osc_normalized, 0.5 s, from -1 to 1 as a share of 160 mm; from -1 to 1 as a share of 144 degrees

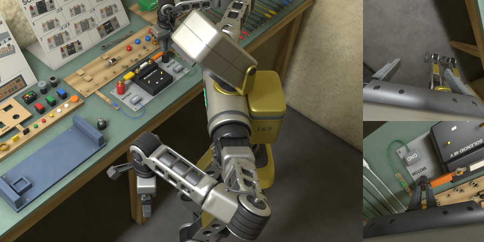R 217 -481 935, 1 0 -100, 85 52 1, 12. L 293 312 1115, 0 0 -100, 0 -100 0, 110. Base. Camera 277 1031 2279, -6 -64 -76, -100 5 4

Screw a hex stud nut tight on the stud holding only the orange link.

[-0.001, -0.002, -0.002, 0.002, 0.001, -0.440, 1.00, 0.000, 0.000, 0.000, 0.000, 0.000, 0.000, -1.00, 0.000, 0.000, 0.000]
